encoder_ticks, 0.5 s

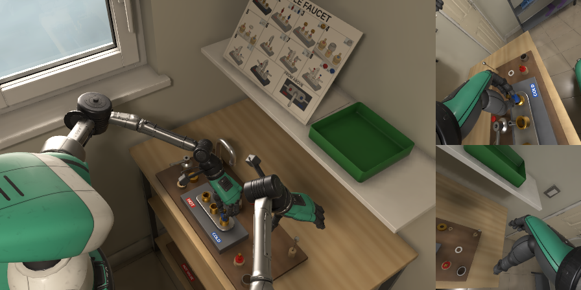R joints 101 17 -87 84 -117 82 -112, 570 27 327, 0 0 -100, 100 0 0, 96, tips 15 -12 123, 21 106 124, 4 106 125, -13 107 122, -28 104 102. L joints 76 70 -90 102 102 -43 -38, 472 242 116, 0 1 -100, -51 86 1, 6, tips 16 -35 124, 24 -55 125, 6 -56 125, -10 -42 56, -22 -42 51. Torso joints 302. Base. Camera 195 -479 1237, 22 65 -73, 95 -31 2
3202,2243,1064,3006,712,2980,776,96,15,-12,123,21,106,124,4,106,125,-13,107,122,-28,104,102,2913,2843,1023,3206,3211,1553,1613,6,16,-35,124,24,-55,125,6,-56,125,-10,-42,56,-22,-42,51,302,0,0,2048

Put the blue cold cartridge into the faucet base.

3202,2243,1064,3006,712,2980,776,96,15,-12,123,21,106,124,4,106,125,-13,107,122,-28,104,102,2898,2837,1020,3197,3209,1569,1605,0,16,-45,121,23,-50,123,6,-52,123,-10,-42,56,-22,-42,51,302,0,0,2048
